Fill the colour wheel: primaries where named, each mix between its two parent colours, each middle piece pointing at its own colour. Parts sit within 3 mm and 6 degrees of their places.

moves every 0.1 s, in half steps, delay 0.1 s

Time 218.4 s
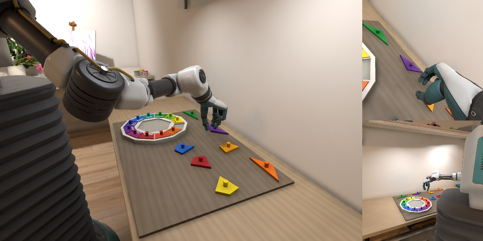C523 R530583424500600501578500562022t515528625i524566626m506565625r490540566l479539559e458519348

R546502441
R525512466
R508522488
R500526494
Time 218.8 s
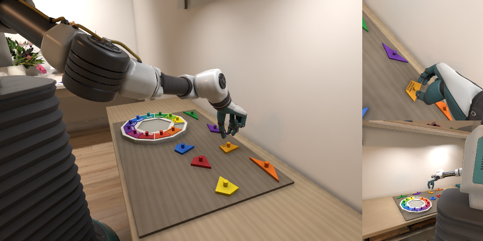C523 R539585413500600500579500561022t515528625i524566626m506565625r490540566l479539559e460516347

R497520500
R496512502
hold
hold
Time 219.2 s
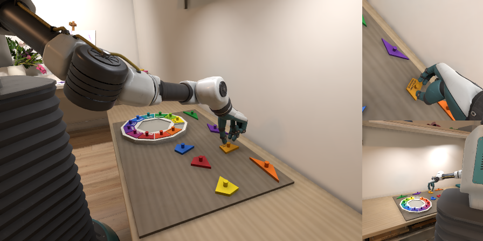C523 R539589413500600500579500561022t515528625i524566626m506565625r490540566l479539559e458520349

hold
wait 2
R500508503
R500520506499500501500
R500526506
